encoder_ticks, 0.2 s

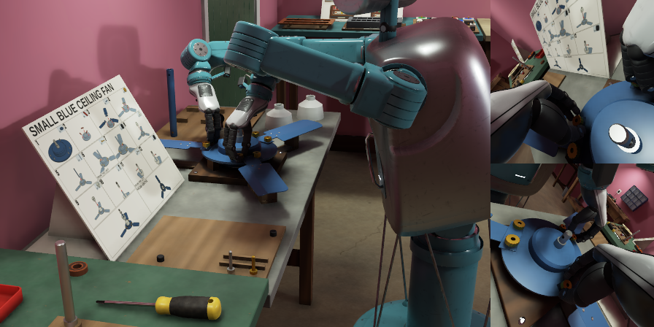R joints 106 14 -80 58 117 -84 -74, 607 -30 77, 0 0 -100, -44 90 0, 15, tips 15 30 125, 24 60 126, 7 60 126. L joints 131 7 -110 106 93 -103 160, 505 77 76, 0 0 -100, -40 -91 0, 20, tips 16 -30 124, 24 -65 125, 6 -64 125. Torso joints 96. Base. Camera 146 1512 616, 22 -91 -36, -97 -23 -2
3256,2206,1134,2702,3384,1093,1208,15,15,30,125,24,60,126,7,60,126,3536,2127,796,3254,3103,873,3863,20,16,-30,124,24,-65,125,6,-64,125,96,0,0,2048

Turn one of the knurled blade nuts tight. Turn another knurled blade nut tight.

3254,2220,1133,2729,3376,1115,1243,0,16,40,122,23,57,124,6,58,123,3538,2133,796,3268,3089,880,3845,20,16,-29,124,24,-65,125,6,-64,125,96,0,0,2048
